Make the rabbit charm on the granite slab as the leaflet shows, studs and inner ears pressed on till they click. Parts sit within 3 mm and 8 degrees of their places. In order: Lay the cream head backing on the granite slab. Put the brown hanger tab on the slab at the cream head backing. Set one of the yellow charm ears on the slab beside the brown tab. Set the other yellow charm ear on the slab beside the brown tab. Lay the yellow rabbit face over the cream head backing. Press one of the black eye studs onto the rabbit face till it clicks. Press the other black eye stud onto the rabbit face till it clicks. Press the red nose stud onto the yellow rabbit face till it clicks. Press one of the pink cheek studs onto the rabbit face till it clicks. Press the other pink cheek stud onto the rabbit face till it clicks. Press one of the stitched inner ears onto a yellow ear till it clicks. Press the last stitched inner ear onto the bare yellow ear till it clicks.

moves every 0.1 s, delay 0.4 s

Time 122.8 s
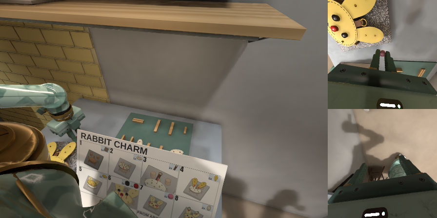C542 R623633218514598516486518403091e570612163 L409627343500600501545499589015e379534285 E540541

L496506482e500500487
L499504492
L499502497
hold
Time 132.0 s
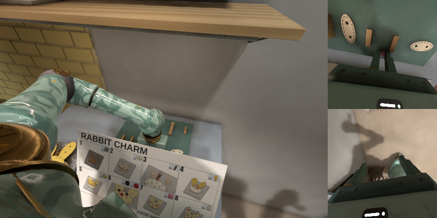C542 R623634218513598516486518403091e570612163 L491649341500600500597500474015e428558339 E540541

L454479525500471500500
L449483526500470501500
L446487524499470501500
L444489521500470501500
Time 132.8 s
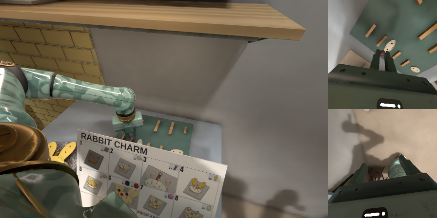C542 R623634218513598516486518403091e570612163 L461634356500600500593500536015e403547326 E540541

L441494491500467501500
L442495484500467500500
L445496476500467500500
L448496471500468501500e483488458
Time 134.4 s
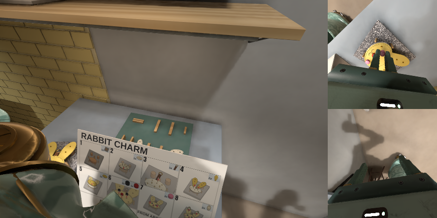C542 R623633218513598516486518403091e570612163 L383631321500600500454500589015e378529266 E540541

hold
hold
hold
L501505500
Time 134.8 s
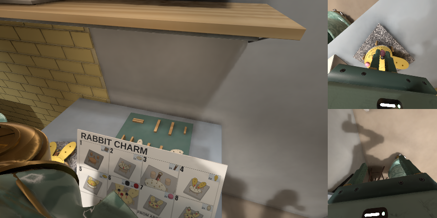C542 R623633218513598516486518403091e570612163 L382631320500600500453500588015e378527267 E540541

L502509499500499500500
L501510499
L500508500
L500507500
L500505500
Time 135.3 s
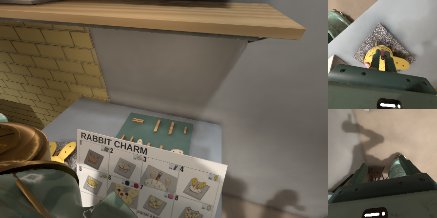C542 R623633218513598516486518403091e570612163 L383633320500600500452500588015e378528268 E540541

L500503500
hold
hold
L500505500
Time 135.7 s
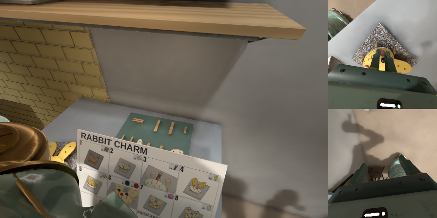C542 R623633218513598516486518403091e570612163 L383636320500600500452500588015e378529269 E540541

L500506500
L500508500
L500510500
L500510500
hold
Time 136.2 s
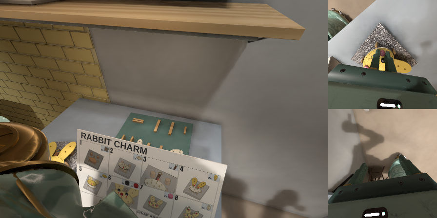C541 R623634218513598516486518403091e570612163 L382636320500600500452499588015e377529270 E540541

L500507500
L500504500
L500503500
L500502500
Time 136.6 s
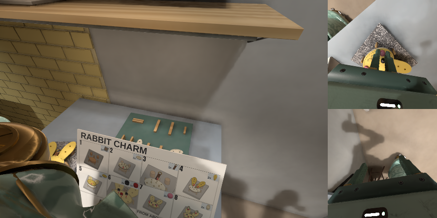C541 R623634218513598517486518403091e569612164 L382636320499600501452499588015e377529270 E540541

hold
L500501500
hold
hold
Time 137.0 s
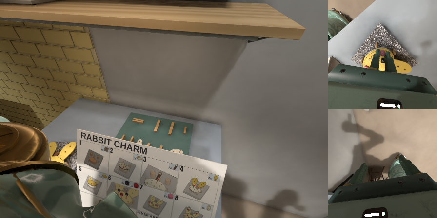C542 R623633218513598516486518403091e570612163 L382636320500600500452500588015e378529269 E540541

L500500500
L500499499
hold
L500499500500500500510
L500499500500500500508
Le500503499
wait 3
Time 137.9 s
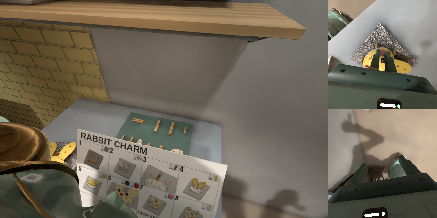C542 R623633218513598516486518403091e570612163 L383636320500600500452500588025e378529269 E540541

L501491500
L503482503500503500512
L516482515500517500500
L530487529500531500500e500503521
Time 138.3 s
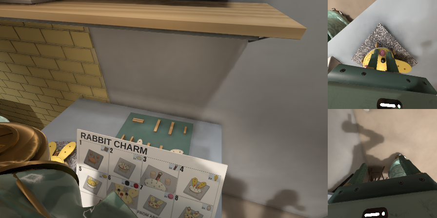C542 R623633218513598516486518403091e570612163 L382635320500600500452500588023e378529268 E540541

L540493538500537500500e500510532
L545496540500538500500e502513539
L548499538500537500500e505514543
L550501535500537499500e508515544
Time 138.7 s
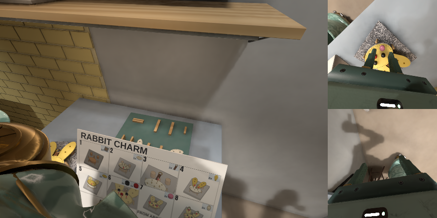C542 R623633218514598516486518403091e570612163 L387629324500600500467500595035e378527272 E540541

L553503531500536499500e512516545
L554504528500536500500e514516543
L556505523501536500500
L558505519501536499500
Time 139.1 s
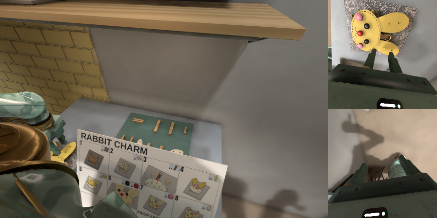C542 R623633218514598516486518403091e570612163 L407628340500600500523500597035e380533290 E540541

L558507514500535499500
L559508511500535500500
L559509507500535500500
L558511503500535499500
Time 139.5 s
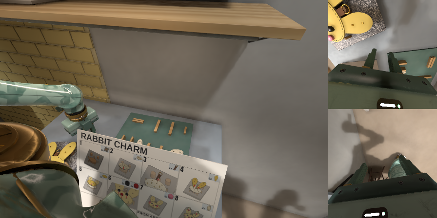C542 R623633218514598516486518403091e570612163 L434630352500600500575500566035e389540309 E540541

L552514501501532499500
L543515499501528499500
L528513499500518499500
L515511499500508499500
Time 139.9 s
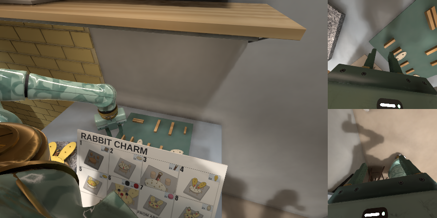C542 R623633218514598516486518403091e570612163 L456634356499600499597501526035e403547325 E540541

L505507499
L501503500
hold
L500499500500500500500
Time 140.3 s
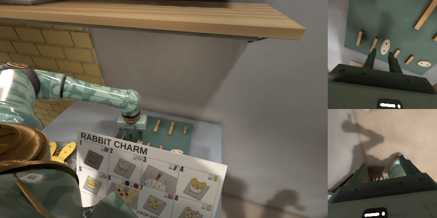C542 R623633218513598516486518403091e570612163 L472640356500600500600500492035e413552333 E540541

hold
hold
hold
L499507500
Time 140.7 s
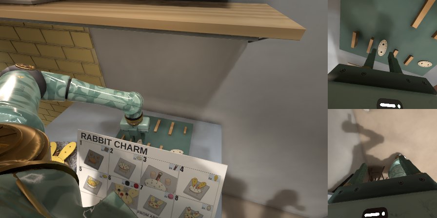C542 R623633218513598516486518403091e570612163 L473641356500600500600500491035e413552333 E540541

L499514501501501500500
L500515500
L500512499
L500510500
L500509500e505501503
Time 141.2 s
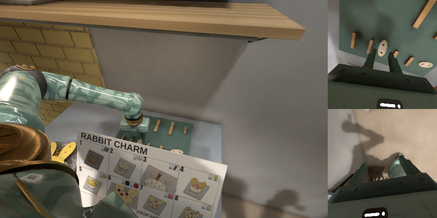C542 R623633218513598516486518403091e570612163 L473644356500600500600500490035e414553333 E540541

L500505500
L500501500
hold
L499499500500500501497
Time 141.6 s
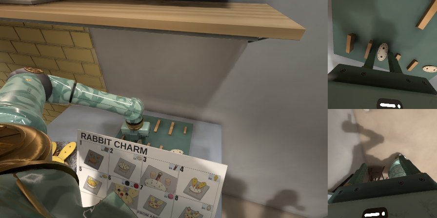C542 R623633218513598516486518403091e570612163 L473649356500600500599500490035e416555334 E540541

L500500500
hold
L500500499500500499497
hold
L499499500500500500497
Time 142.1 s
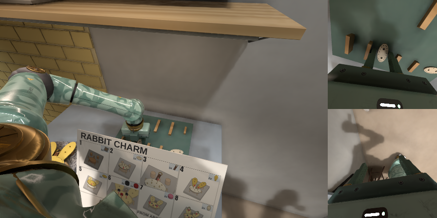C542 R623633218514598516486518403091e570612163 L473649356500600501599501490032e417554335 E540541

hold
L500500500500500500497
hold
hold
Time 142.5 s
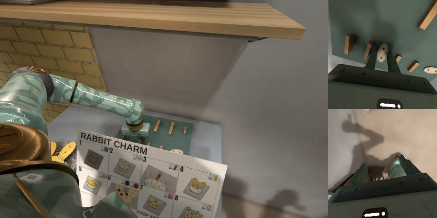C542 R623633218513598516486518403091e570612163 L473649356500600500599500490027e416554334 E540541

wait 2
L500491500
L500481500
L496472500
L489467500
L473470502500502500500
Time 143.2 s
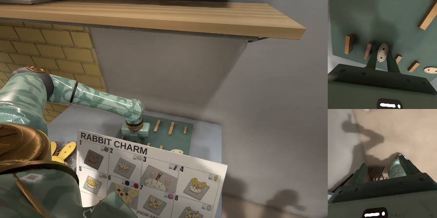C542 R623633218513598516486518403091e570612163 L473649356500600500599500490026e416554334 E540541

L455477502500503500500
L445483501499503500500
L444488498499503500500
L443491495500503500500
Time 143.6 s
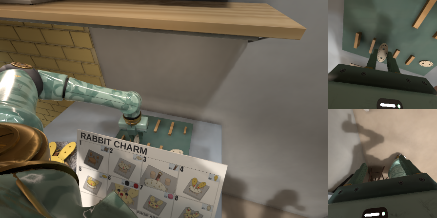C542 R623633218513598516486518403091e570612163 L470637356500600501599500489026e408549329 E540541

L443493492500503501500
L443495488500503501500e476488463
L445498485500503500500e479491462
L446499482500503500500e481491460
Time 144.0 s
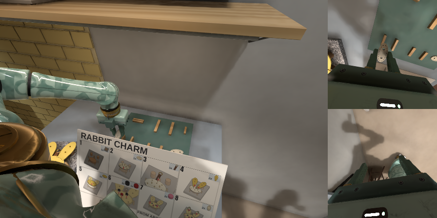C542 R623633218513598516486518403091e570612163 L447630356501600500599500485026e393542315 E540541

L447501480500503500500e485491462
L454503480500503500500e488493466
L462505482500503501500
L475506487
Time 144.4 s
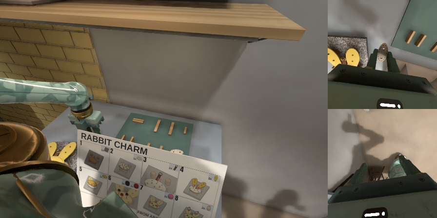C542 R623633218513598516486518403091e570612163 L423629351500600500598500480026e383537299 E540541

L486506493
L494504497
L498502499500500500500
hold
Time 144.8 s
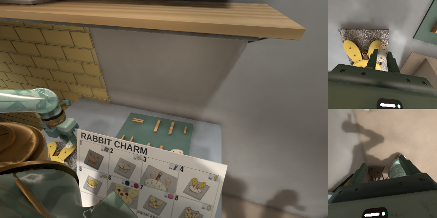C542 R624633218514598516486518403091e570612163 L404630343500600500597500476026e380535287 E540541

hold
hold
hold
hold
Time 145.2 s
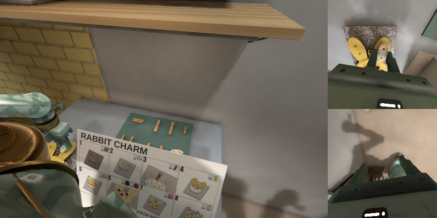C542 R623633218513598516486518403091e570612163 L402632342500600500597500476026e379535287 E540541

L500503499
L500508499
L500510500500501499500
L500509500
L499506499500500500500
L500504500
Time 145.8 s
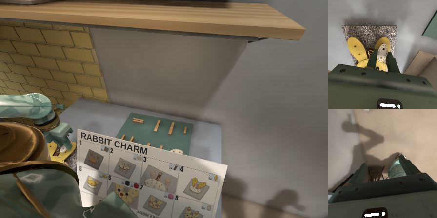C542 R623633218513598516486518403091e570612163 L402634341500600500597500476026e380535287 E540541

L500502500
L500501500
hold
hold
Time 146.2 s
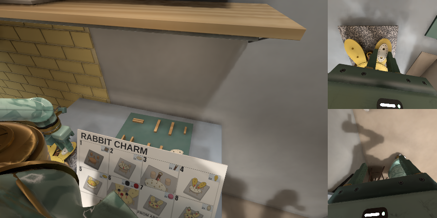C542 R623633218513598516486518403091e570612163 L402637341500600500597500475026e380536289 E540541

hold
L500500500500500500508
L500499500
L500497500
L500496500
L500495500
L500495500
hold
L500498499
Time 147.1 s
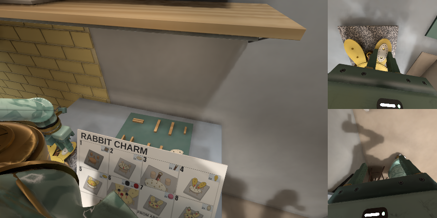C542 R623633218513598516486518403091e570612163 L402636341500600500597500475029e380536289 E540541

L500499499500500500466
hold
hold
hold
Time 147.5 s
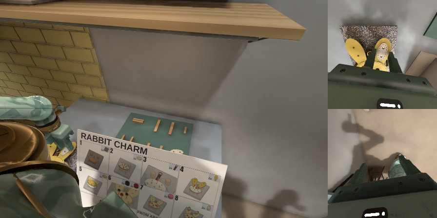C542 R623633218513598516486518403091e570612163 L402635341500600500597500475034e380535288 E540541

hold
L500503500e500505501
L500507500
hold
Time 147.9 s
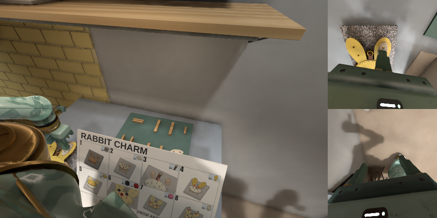C542 R623633218513598516486518403091e570612163 L402635341500600500597500475000e380535288 E540541

hold
hold
hold
hold
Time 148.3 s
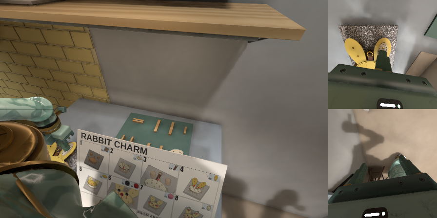C542 R623634218513598516486518403091e570612163 L401636342500600500597500475000e379537288 E540541

L499506500
L499508500
L499512500
L499515500
hold
L499514500
L499510500
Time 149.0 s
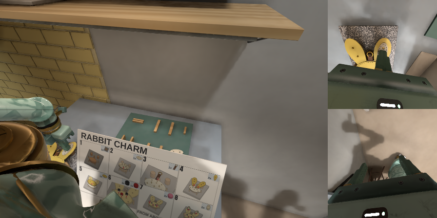C541 R623634218513598517486518403091e569612164 L401636342500600501597500475000e379537289 E540541

L499507500
L499504500
L499502500
L499501500
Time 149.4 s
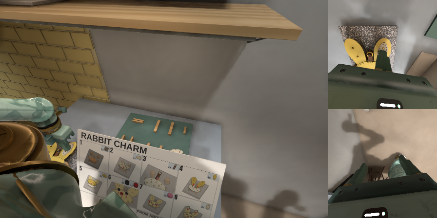C541 R623634219513598517486518403091e569612164 L401636342500600501597500475000e379537290 E540541

hold
hold
L503494501500498500500
L509487504500495500535
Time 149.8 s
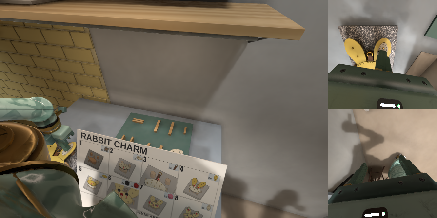C542 R623633218513598516486518403091e570612163 L401636341500600500597500475000e380536288 E540541

L526486511500486500500e503499510
L545489517499477500500e508503526
L555494520499473500500e513506537
L558497519500473501500e517508541
L559499516500474501500e519511540
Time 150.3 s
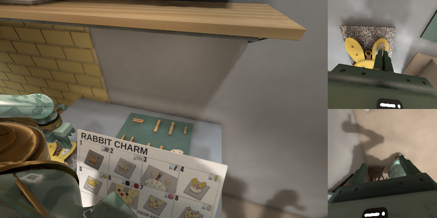C542 R623633218514598516486518403091e570612163 L407632344500600500599500485034e380535290 E540541

L560500514500475500500
L560502512500475500500
L560502509500475500500
L560503505500475500500
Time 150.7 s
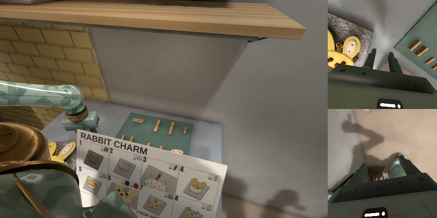C542 R623633218514598516486518403091e570612163 L431630351500600500597500524035e387539306 E540541

L561503502500475500500
L561504498500475500500
L561505495500475500500e543512530
L560506492500475500500e546510527
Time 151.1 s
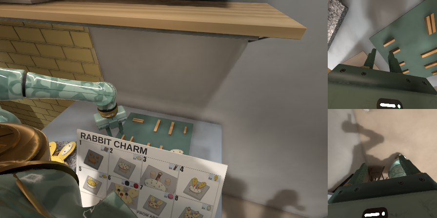C542 R623633218514598516486518403091e570612163 L457631355500600500582500557035e400545323 E540541

L560507490500475500500e547512523
L559509486500475500500e551512520
L557510485501475500500
L551511485501477500500
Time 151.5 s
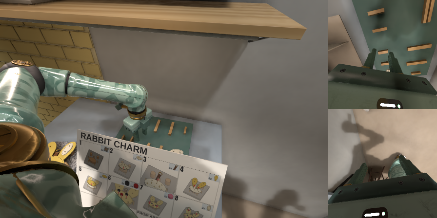C542 R623633218514598516486518403091e570612163 L484633354500600500556500583035e419551336 E540541

L542513486500480499500
L527512491500487499500
L514510495500493499500
L506506497
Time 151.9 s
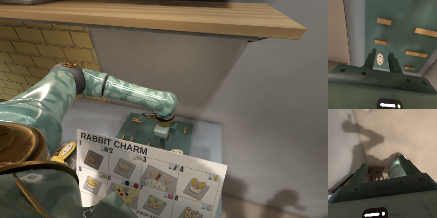C542 R623633218513598516486518403091e570612163 L508637347499600500523500597035e441556343 E540541

hold
L500501500500500500500
hold
hold
